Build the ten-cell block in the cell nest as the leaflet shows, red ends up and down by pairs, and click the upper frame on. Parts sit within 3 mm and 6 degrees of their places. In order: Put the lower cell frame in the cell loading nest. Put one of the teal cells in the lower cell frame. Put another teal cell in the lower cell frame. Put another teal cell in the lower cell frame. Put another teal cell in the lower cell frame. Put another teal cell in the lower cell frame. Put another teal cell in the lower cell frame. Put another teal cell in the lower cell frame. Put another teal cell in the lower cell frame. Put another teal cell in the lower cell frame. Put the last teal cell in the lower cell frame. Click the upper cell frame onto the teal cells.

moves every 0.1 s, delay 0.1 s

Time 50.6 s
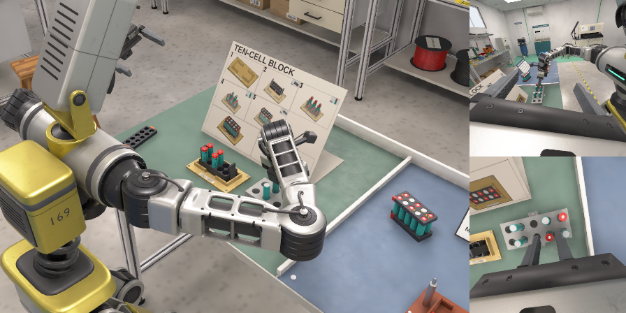C539 R535726499521595521572500430030e530675415 L445657545575507435437533430110e369715572

hold
hold
hold
R500507501
R500513501
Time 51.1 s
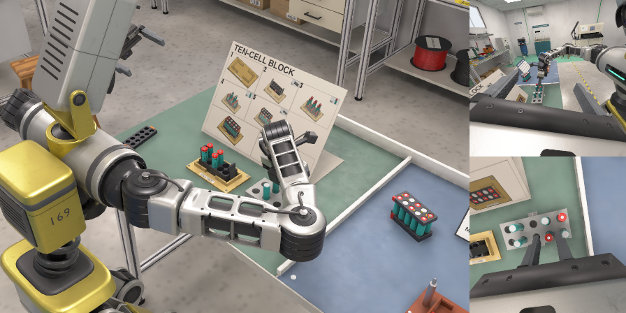C539 R536727499521595521572500430030e530676415 L445657545575507435437533430110e369715572

R500515500
R499513500
R499508500
hold
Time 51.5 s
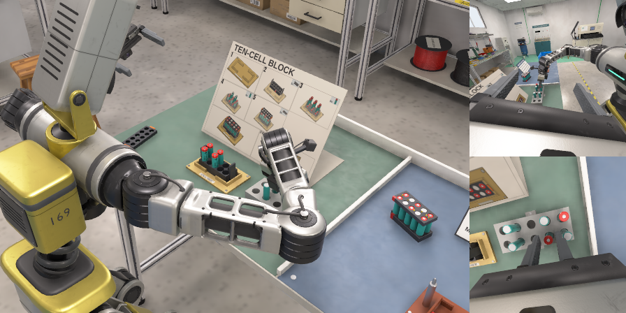C539 R535733499521595521572499430030e530677415 L445657545575507435437533430110e369715572

R500500500
R500500500500500500470
hold
hold
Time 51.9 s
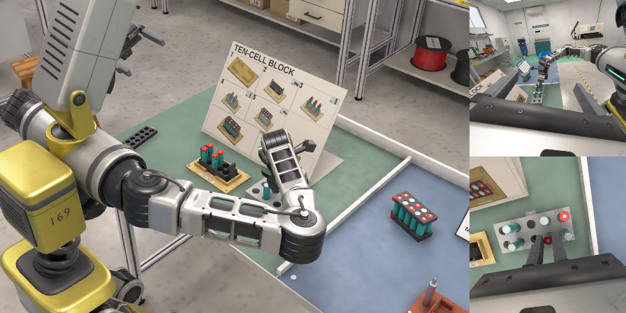C539 R535733499521595521572500430017e530677415 L445657545575507435437533430110e369715572

hold
R500498500
R500487500
R500473500e501488500
R500462500
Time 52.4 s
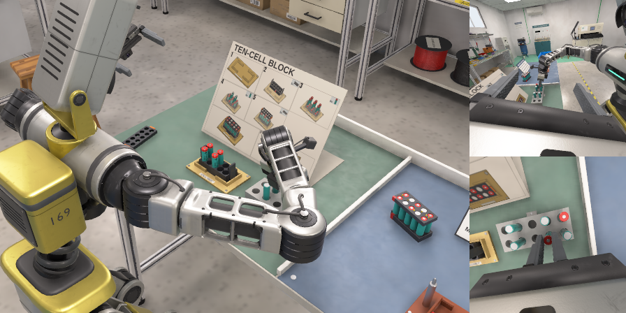C539 R535727499521595521572500430017e530675415 L445657545575507435437533430110e369715572

R499457501
R492463509
R484474518
R476487527
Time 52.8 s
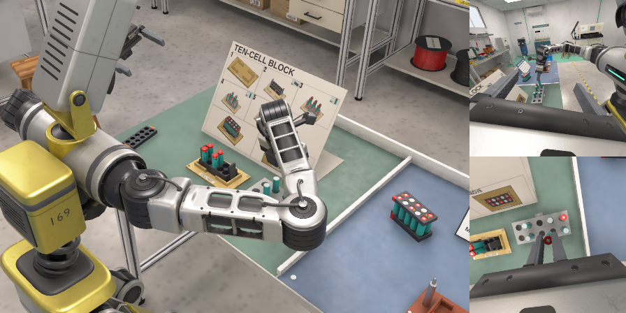C539 R532711503521595521572500430017e531670421 L445657545575507435437533430110e369715572

R470497533
R467500536
R465501538e500495547
R465501538e496492548
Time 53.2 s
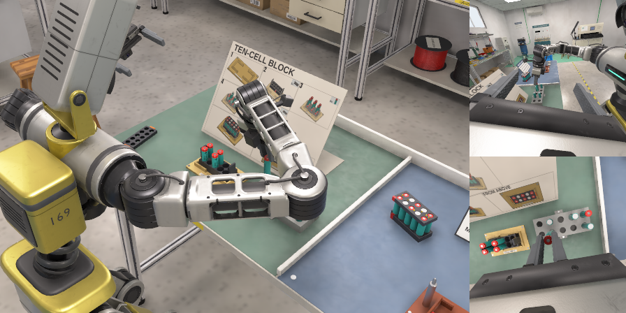C539 R518711518522595521572499430017e533668440 L445657545575507435437533430110e369715572

R466501537
R469501532
R474501527
R480501522
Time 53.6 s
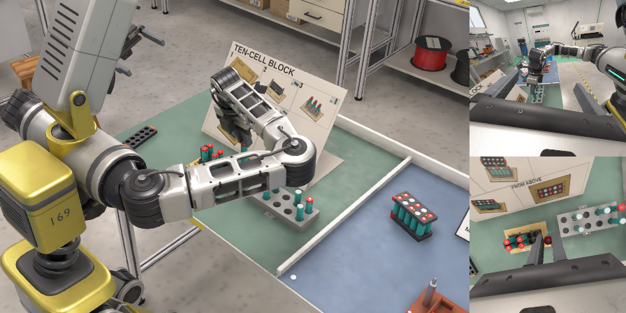C539 R504711533522595521571499430017e529667459 L445657545575507435437533430110e369715572

R485502517
R488504513
R490506511
R494504506
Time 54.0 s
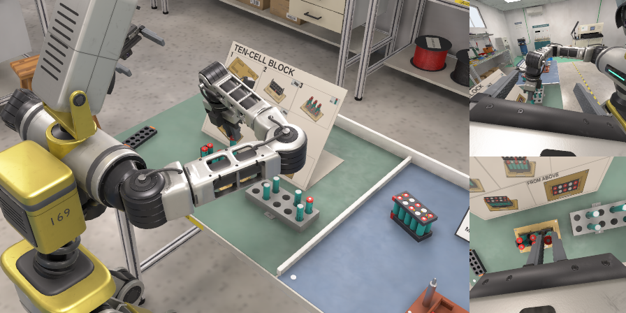C539 R499712538522595521572499430017e526667466 L445657545575507435437533430110e369715572

hold
R500500500
hold
R500502500
R500510499
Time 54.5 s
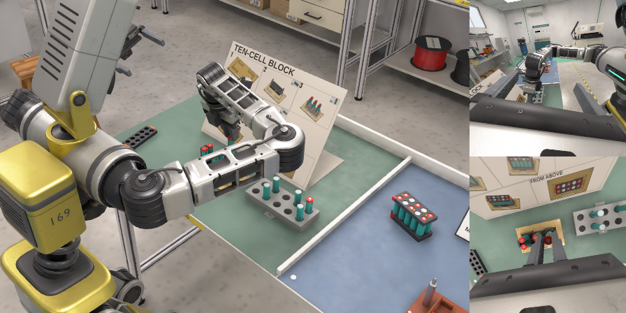C539 R498713539521595521572500430017e525667467 L445657545575507435437533430110e369715572

R501519499501500501500
R501524500
R500525500
R499521500
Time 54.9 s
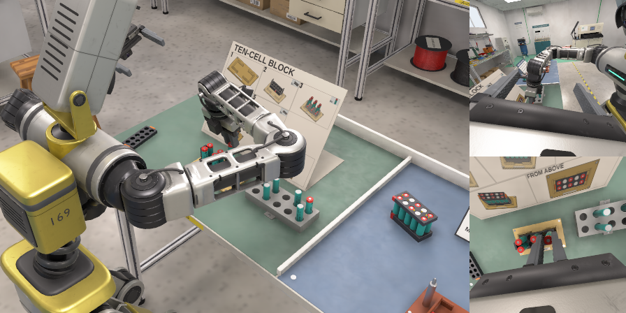C539 R498720539521595522572501430017e526671467 L445657545575507435437533430110e369715572

R500517500
R500516500
R500515500500500500510
R500509500
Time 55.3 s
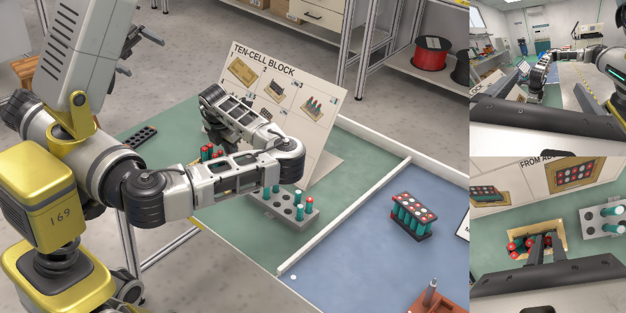C539 R498729539521595522572501430017e526676467 L445657545575507435437533430110e369715572

R500503500
hold
hold
hold
R501489499
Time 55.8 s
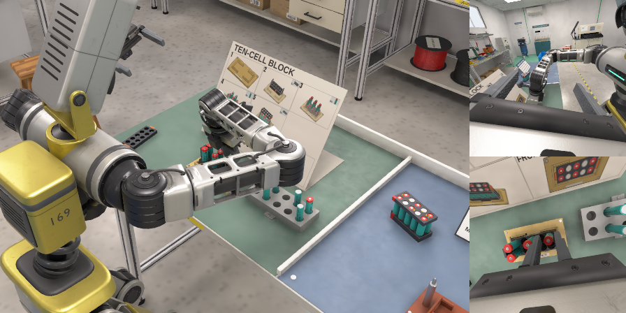C539 R498731539521595522572501430027e526677467 L445657545575507435437533430110e369715572

R505479496
R515483488
R526493479
R536499472e512497461
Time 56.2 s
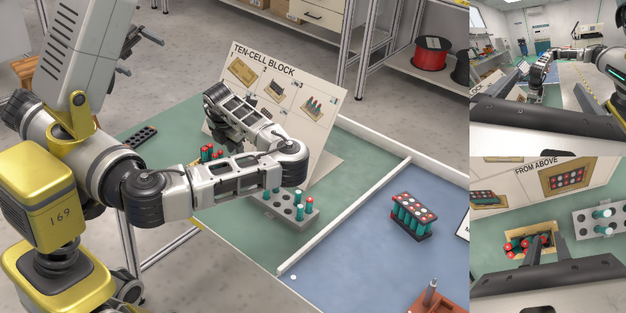C539 R503725536521595522572501430027e528674463 L445657546575507435437533430110e369715572

R541501467e511497454
R543502465500500499500
R543502466
R543501466
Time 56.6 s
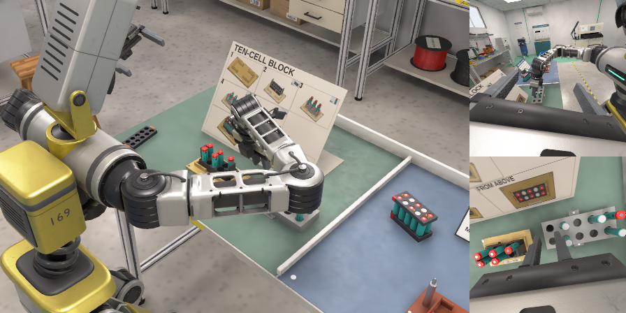C539 R521726521521595522572500430027e533673444 L445657545575507435437533430110e369716572

R543501466500500500503
R543501466500500499500
R542501467
R535501472
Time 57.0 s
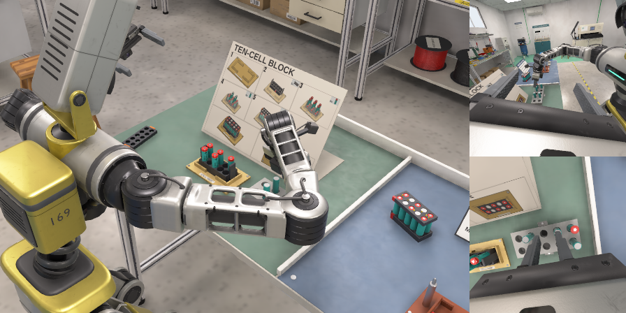C539 R540726506522595523572500430030e532675424 L445657545575507435437533430110e369715572

R526501479
R514500489
hold
R500500500
